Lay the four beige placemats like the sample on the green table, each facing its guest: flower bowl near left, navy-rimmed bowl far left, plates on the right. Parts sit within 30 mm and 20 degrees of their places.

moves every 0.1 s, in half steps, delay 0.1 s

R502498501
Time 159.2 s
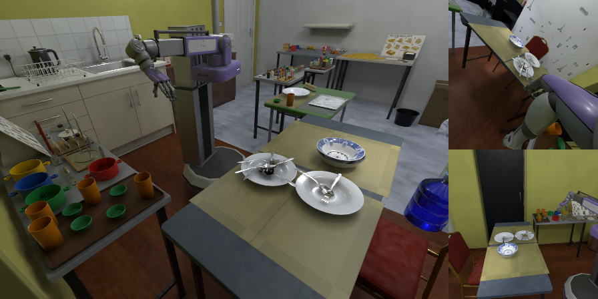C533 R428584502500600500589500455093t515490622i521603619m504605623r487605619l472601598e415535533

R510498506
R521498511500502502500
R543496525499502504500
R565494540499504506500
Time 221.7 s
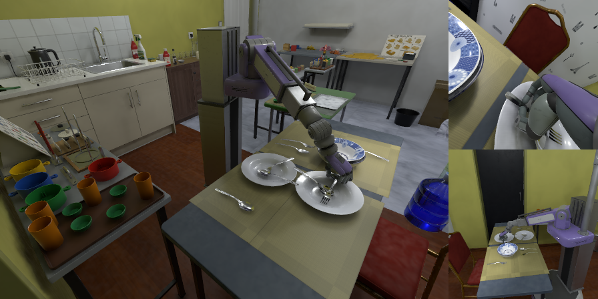C533 R608649420497600504576505436000t518535604i519557603m507536586r492532578l482532570e578588455

R498496500m500498496l501499497
R498490500m500498496r500499496l501499497
R500478500t500504498i500496498m500499496r500499496l501500497
R500462500r500499496
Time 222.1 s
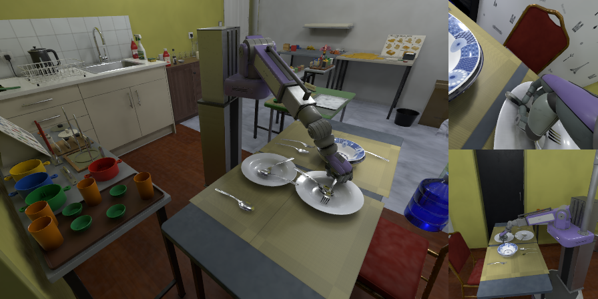C533 R608648420497600504576505436000t518537604i520556603m507534582r492530574l482531566e578588455

R500444500m500500497
R500434500
R500442500
R500460502
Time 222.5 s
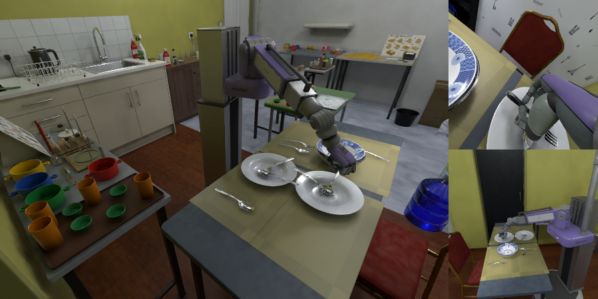C533 R608636420497600504576505436000t518537604i519556603m507534578r492530572l483531564e578578456

R499478502
hold
hold
hold
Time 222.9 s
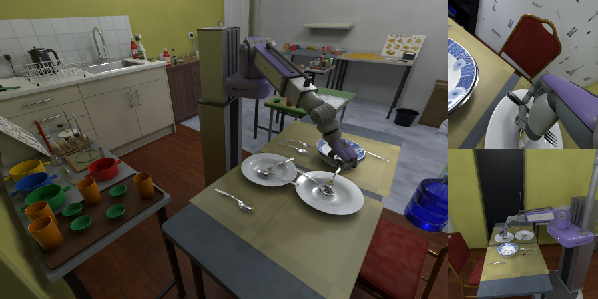C533 R608633420497600504576505436000t518537604i519556603m507534578r492530572l483531564e578575456

R492498500500496500500
R480494501500490500500
R459492501498482500500
R441492502497474503500
R422494502497466503500
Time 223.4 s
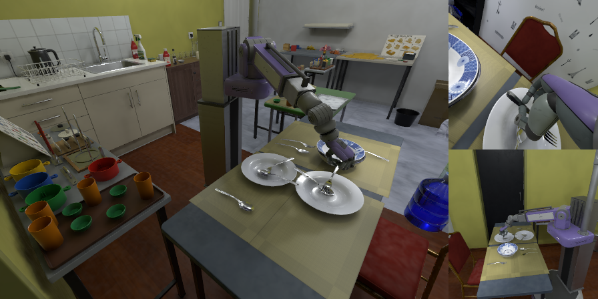C533 R603633420497600503581505442000t518537604i519556603m507534578r492530572l483531564e571574455

R412496502497462503500
R408498503497460503500
R406500504495460503500
R406500502494460501500
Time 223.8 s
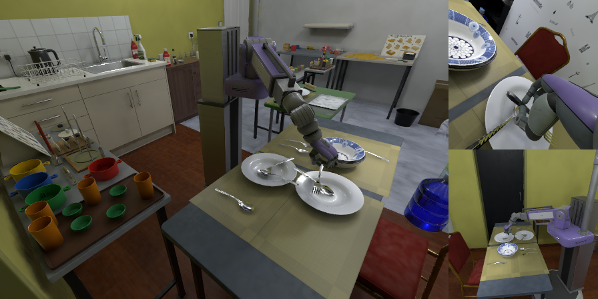C533 R586632421495600499593505465000t518537604i519556603m507534578r492530572l483531564e556574451

R404500502494458501500
R406500502497458503500
R404500504497458503500
R406500504496460501500
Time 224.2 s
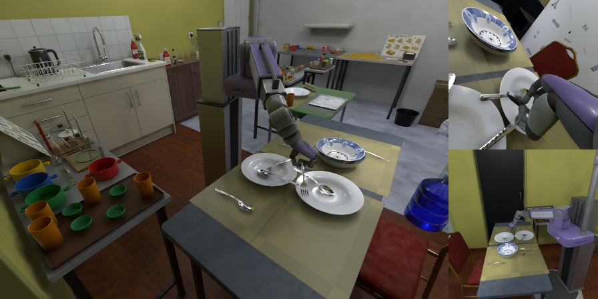C533 R567632421495600494600504492000t518537604i519556603m507534578r492530572l483531564e540574447

R404500504496458501500
R404500502496458501500
R404500502494458501500
R402500503494458501500
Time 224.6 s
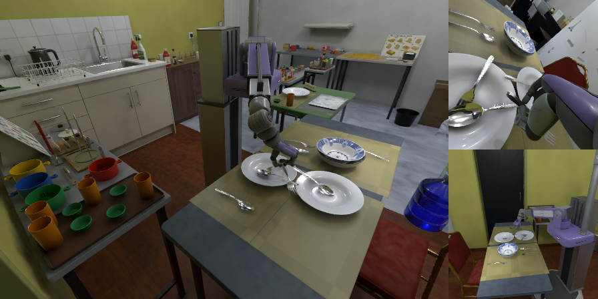C533 R549632422498599489598504520000t518537604i519556603m507534578r492530572l483531564e524575442

R404500502496458501500
R404504502496460501500
R403512500496460499500
R404524502496458499500
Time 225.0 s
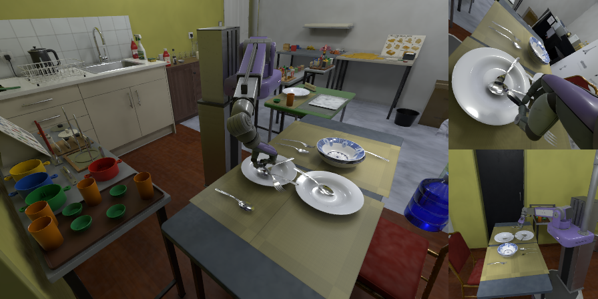C533 R530633423503599485589505546000t518537604i519556603m507534578r492530572l483531564e509576437

R406536502498458499500
R416550502498464500500
R426560501498468500500
R447562500498476500500
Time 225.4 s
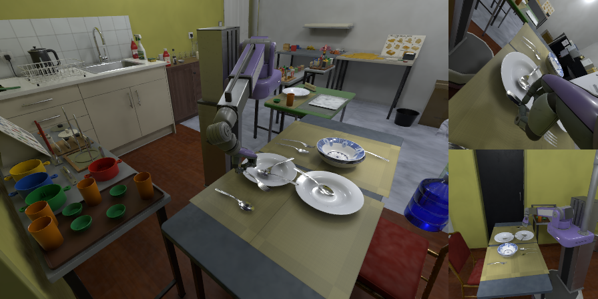C533 R512640423509598484574504567000t518537604i519556603m507534578r492530572l483531564e497584432

R465560500500484500500
R482552500
R494540501500498502500
R500524502
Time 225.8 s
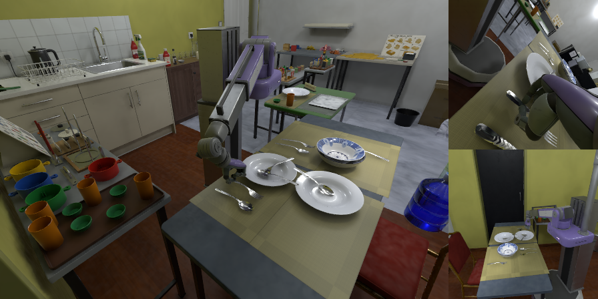C533 R506652423511598484567504574000t518537604i519556603m507534578r492530572l483531564e493593430

R502512501t499503498l501500500
Rt500501499i500499499l501500500
R502502500t500499500i500501500r500500501l500500501
Rr500500501l500500501
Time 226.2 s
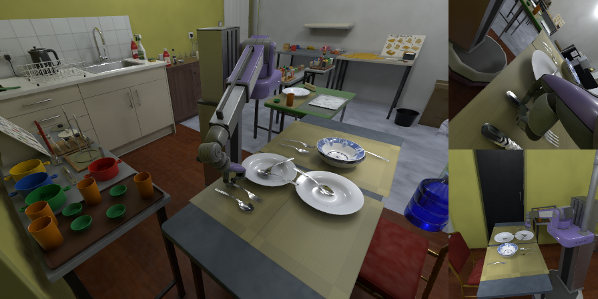C533 R506654423511598484567505574000t518537604i519556603m507534578r492530572l483531564e493595430

Rt500498500r500501500
R500498502t500498500i499502501r500500499
Rt500497500i499505501m500500502r500500501l500500501
Rt500494501i499507501m500501504r500500503l500501502
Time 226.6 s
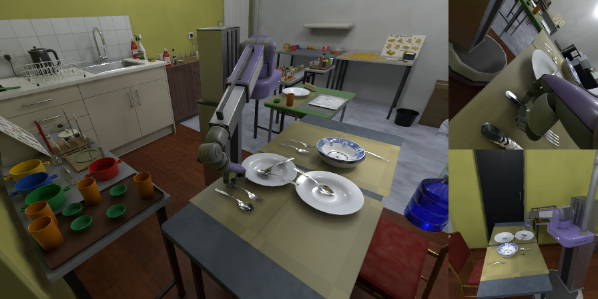C533 R506655423511598484567505574000t518535604i519557603m507534578r492530572l482531564e493595430

Rt500496500i499506501m500501505l500500504
Rt500498500m500501505r499501503l500500504
Rm499501503r499501503l500501502
Rm499501503l500501502
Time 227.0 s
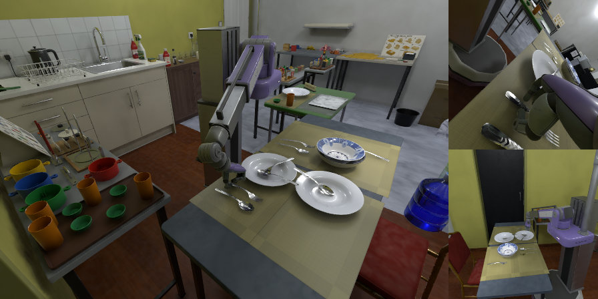C533 R506655423511598484567505574004t518530604i518564605m507535583r492530576l482531568e493595430

Rl500501502
Rm500501502
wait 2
R502492501
R502482501
R508468500
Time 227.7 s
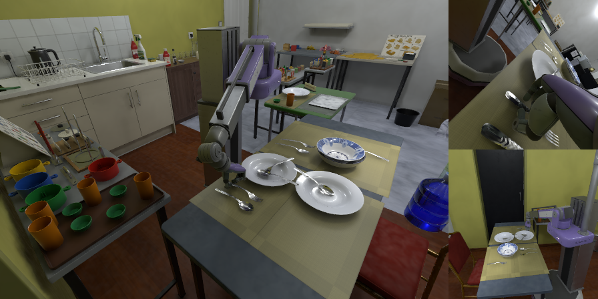C533 R506654423511598484567505574005t518530604i518565605m506536587r491531578l482532570e493594430

R517458502i500501500
R536454504500502502500
R557458505503506505500
R582468507506508507500
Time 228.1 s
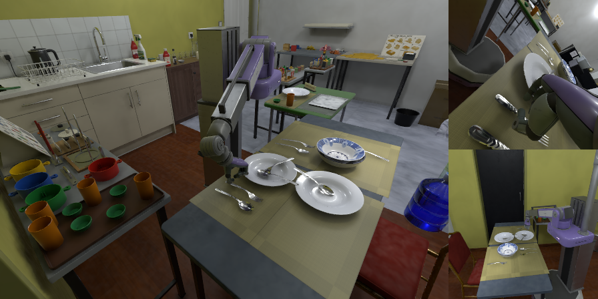C533 R510646424510598485567505574006t518530604i518566605m506536587r491531578l482532570e499586431

R600476507506508507500
R613482510505508505500
R617486509507510504500
R617486509508510506500
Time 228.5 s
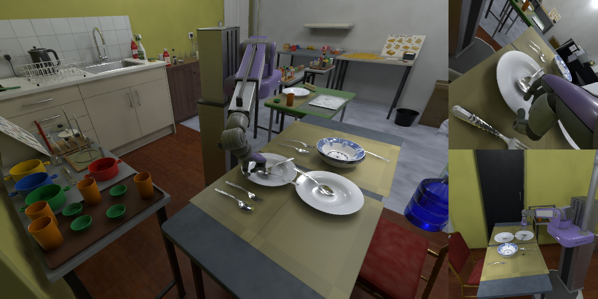C533 R527642425504599488571506571006t518530604i518566605m506536587r491531578l482532570e513583432

R619486509508510506500
R615486509507510504500
R615488509507510504500
R615486509507510504500
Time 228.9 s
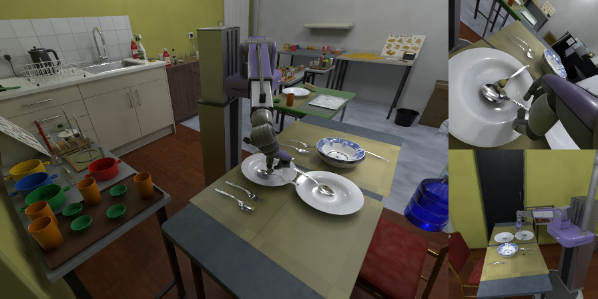C533 R553639426498600494576505565006t518531604i518566605m506536587r491531578l482532570e538581433

R613486510507510504500
R601488509505508503500
R586490506505508503500
R561492504
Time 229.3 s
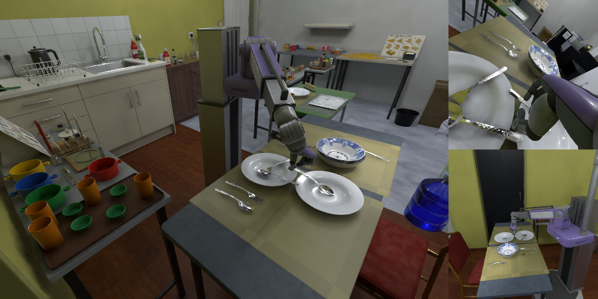C533 R574637428494600498579506561006t518531604i518566605m506536587r491531578l482532570e556579433

R538494503502504501500
R519496502502502500500
hold
R502500500
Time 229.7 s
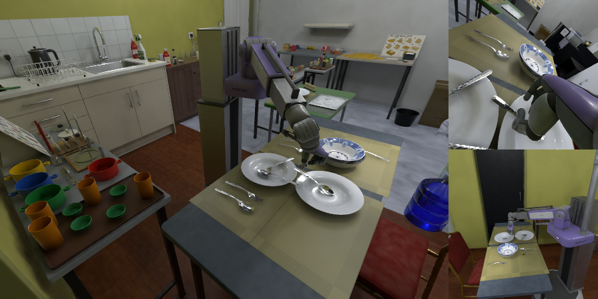C533 R581636429493600500580506559006t518531604i518566605m506536587r491531578l482532570e560578433

hold
hold
hold
R495506505
R490516511500502500500
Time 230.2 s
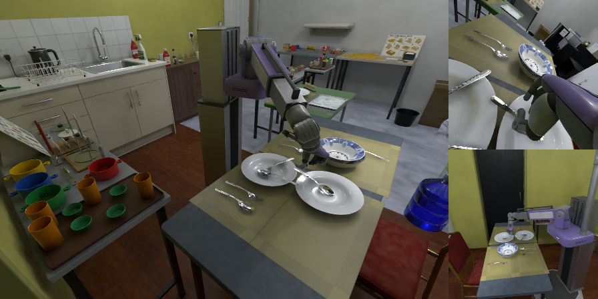C533 R581636428494600500581505559006t518531604i518566605m506536587r491531578l482532570e560579433

R485530516500504500500
R482540521500506500500
R484544518
R489540513
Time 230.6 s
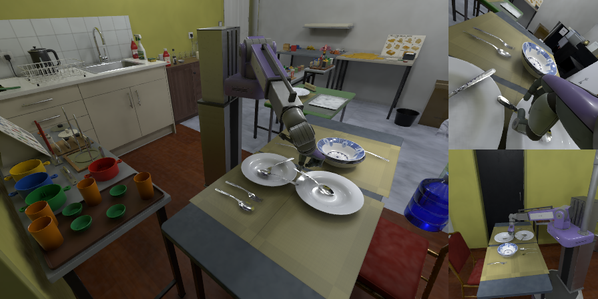C533 R578643432494600501582505557006t518531604i518566605m506536587r491531578l482532570e557585437

R495530505
R499518502
hold
hold
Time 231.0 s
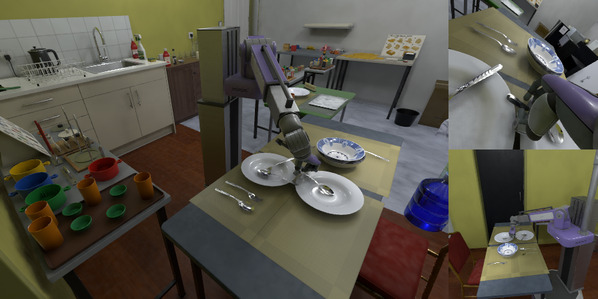C533 R577648433494600501582505557006t518531604i518566605m506536587r491531578l482532570e557589437

R500500500t499502500i500498500
Rt499505499i500495499
hold
Rt500503500i501495499
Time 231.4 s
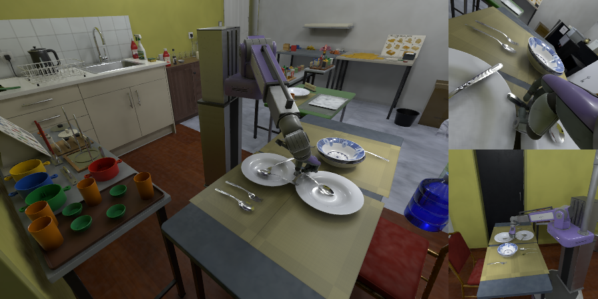C533 R577649433494600501582505557000t517534604i518562604m506536587r491531578l482532570e557589437

Ri501495499
Rt501501500
Rt500502500i500496499
Rt500500499i500499500
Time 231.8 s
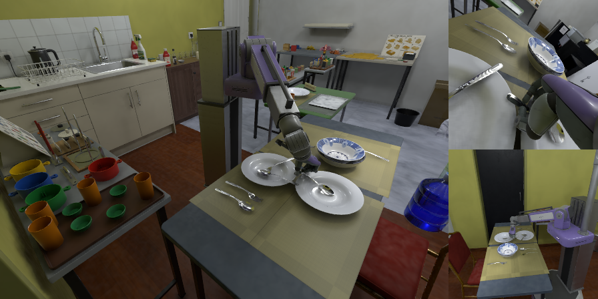C533 R577649433494600501582505557000t518535604i519558604m506536587r491531578l482532570e557589437

Rt500502497i500497498m500499497r500499497l501500499
Rm500498496r500499496l501499497
Rt501505498i501496498m500498496l501499496
R500496502m500498496r500499496
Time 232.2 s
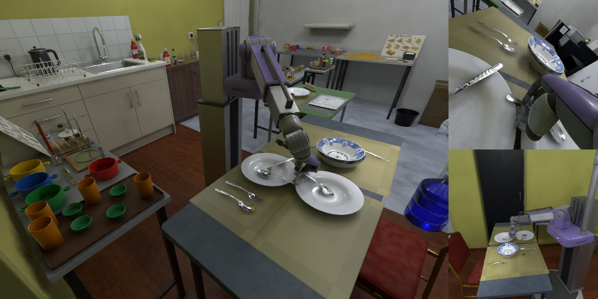C533 R577649433494600501582505557000t518536603i519557603m506535583r491530575l482531567e557589437

R500490502m500499496r500499496l501500498
R500478500i501496498r500499496l501500498
R500468500i501495498m500500497
R500454500
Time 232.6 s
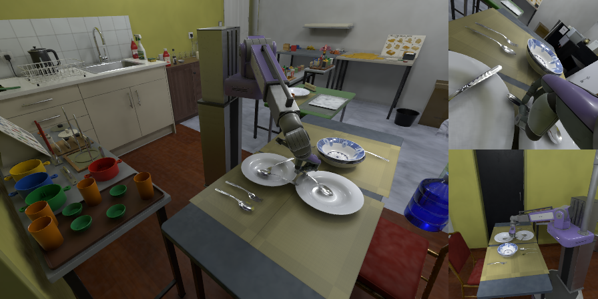C533 R577645433493600501582505557000t518537604i520557604m506534579r491529572l483531564e557586437

R500446502500502500500
R500452502
R500466500
R500482500
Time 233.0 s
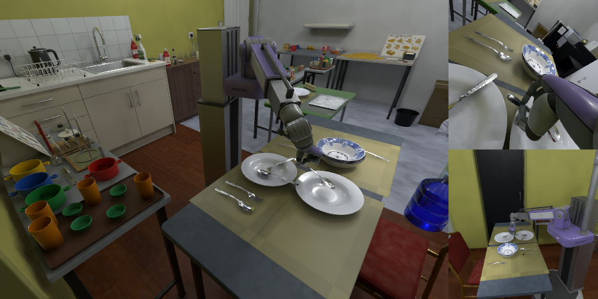C533 R577636433493600501583505556000t518537604i520556604m506534578r491529572l483531563e556578438

hold
hold
hold
R505494503500504500500
R512490507498508499500
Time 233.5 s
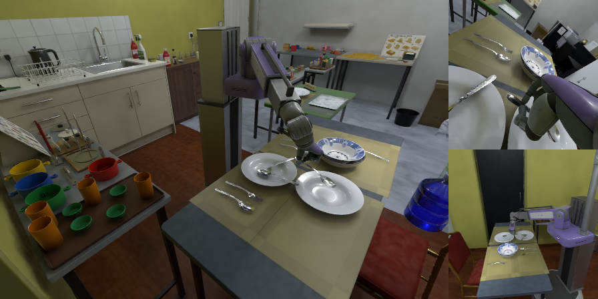C533 R577635433493600501583505555000t518537604i520556604m506534578r491529572l483531563e557578438

R524482513498516499500
R535476518498526499500
R546474522498534499500
R554474526495538497500
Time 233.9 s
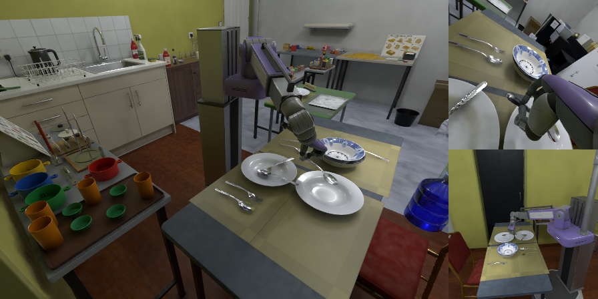C533 R584631436494600500591505541000t518537604i520556604m506534578r491529572l483531563e559574445

R556480526495540497500
R558486527496542499500
R558492527496542499500
R560496527496542499500
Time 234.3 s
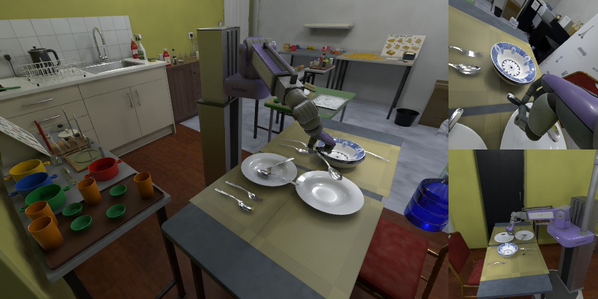C533 R595629440494600499599506515000t518537604i520556604m506534578r491529572l483531563e565571457

R559498523495542497500
R562500518496542499500
R564500511494540499500
R569500504494540499500
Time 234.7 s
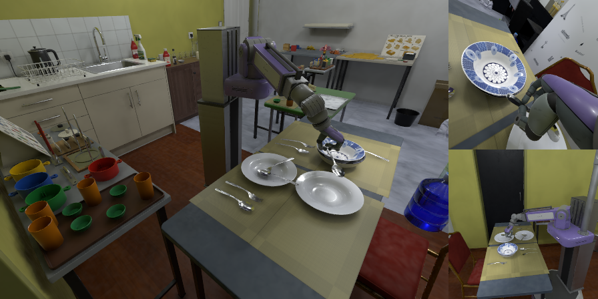C533 R607628444494600498599506486000t518537604i520556604m506534578r491529572l483531563e574570468

R572498501494540499500
R572498501496542499500
R573498505496542501500
R573500511496542501500
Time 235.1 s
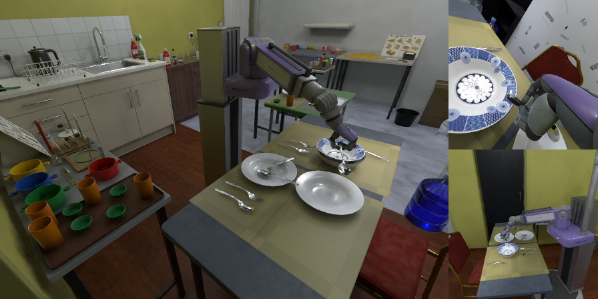C533 R620628444493600497592505462000t518537604i520556604m506534578r491529572l483531563e583570473

R571500520494540501500
R566500527494540501500
R562498535496542501500
R557498540496542501500
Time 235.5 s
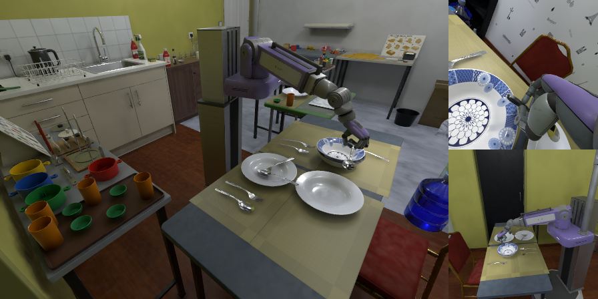C533 R635629449490599497576505435000t518537604i520556604m506534578r491529572l483531563e601570484

R549498544497542503500
R544500547497542503500
R538498548499542502500
R534498547499542502500
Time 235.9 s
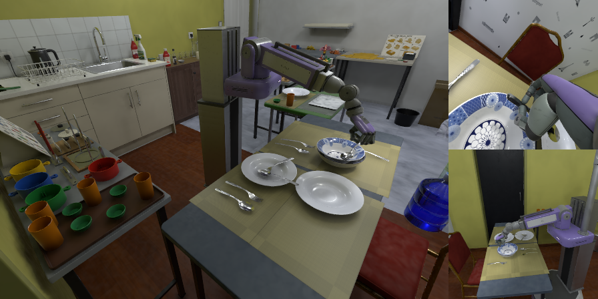C533 R643629456488599497558505418000t518537604i520556604m506534578r491529572l483531563e611570493

R537498543499542502500
R544500539499542502500
R551500533499542504500
R554498528499540504500
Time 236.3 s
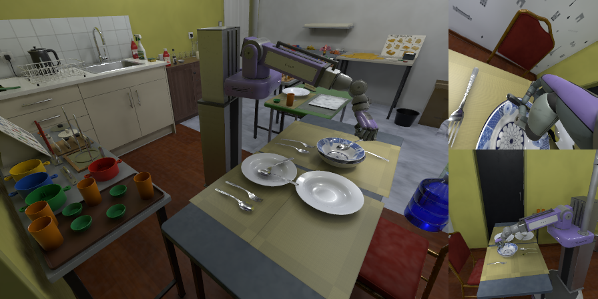C533 R652629465485599501529505404000t518537604i520556604m506534578r491529572l483531563e627571504

R557498525499542504500
R557500523499540504500
R557502523501540504500
R557508523501542504500
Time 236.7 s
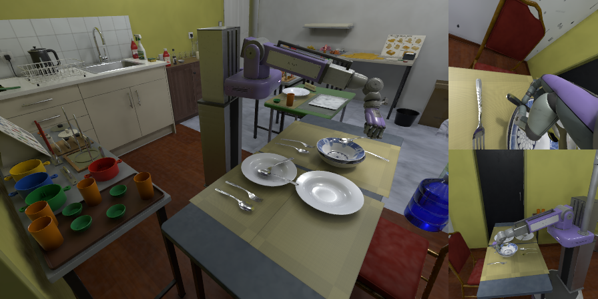C533 R662629470483599503505504400000t518537604i520556604m506534578r491529572l483531563e641572506

R555516524501542504500
R557524523501540504500
R557530523501540504500
R555534524503540503500
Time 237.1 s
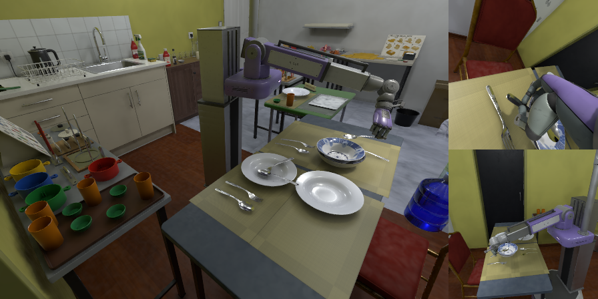C533 R675633475483598509473504404000t518537604i520556604m506534578r491529572l483531563e665576508

R555536524503542503500
R553536524503540503500
R550540521503536503500
R542544519503530503500
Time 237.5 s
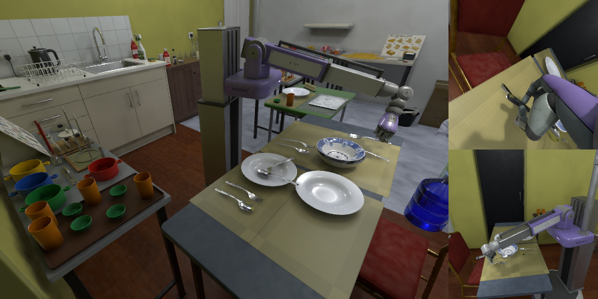C533 R686641480484597515448505415000t518537604i520556604m506534578r491529572l483531563e683584507

R530550513502522501500
R518552508502516500500
R509544502
R502536500
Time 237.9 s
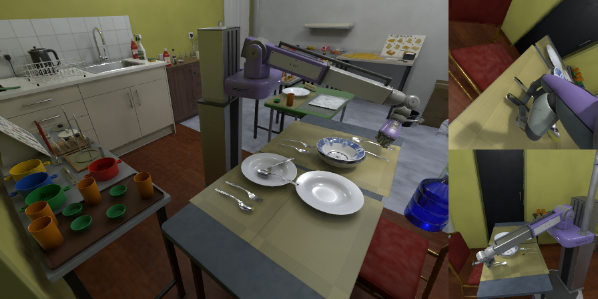C533 R691650482485597518438505422000t518537604i520556604m506534578r491529572l483531563e690591506

R498524500500500500500
R498512500t500504497
R498504500t500502499i500498498m500500502r500501500l501500502
Rt500498500i499504500m500501506r500501503l500500504
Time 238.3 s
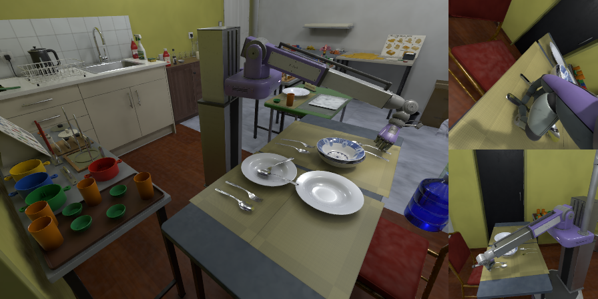C533 R691655482485597518438505422000t518537604i520556604m506534579r491529572l483531564e691596505

Rt499495500i499508501m500502508l500500505
Rt499494501i498508502r500501503
Ri499505501r500501503
Rt500498499m500501501l500501502
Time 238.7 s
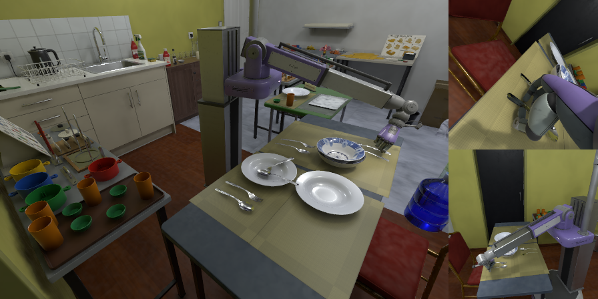C533 R691655482485597518438505422004t517531605i518564605m506536586r492531576l482531568e691596505

Rt500500499
Rl500501502
hold
hold
Rl500501501
R498498499
R495496497
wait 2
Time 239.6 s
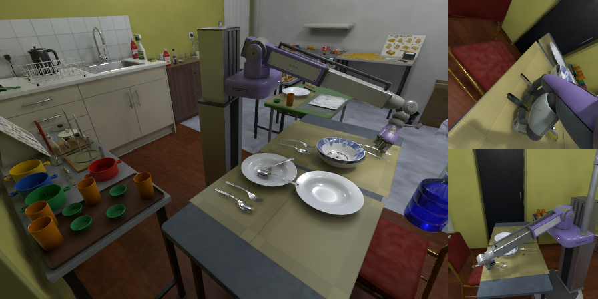C533 R691655482485597518438505422004t517531604i518565605m506536587r492531578l482532570e690596505

R498498500
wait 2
R498490500
R498478500
R498462499
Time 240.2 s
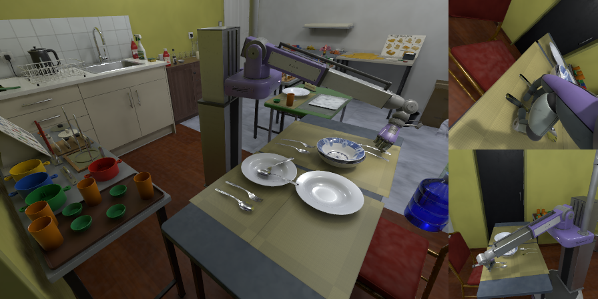C533 R691653482485597518438505422004t517531604i518565605m506536587r492531578l482532570e690595505

R498454499
R498456499
R498468500
R498482500
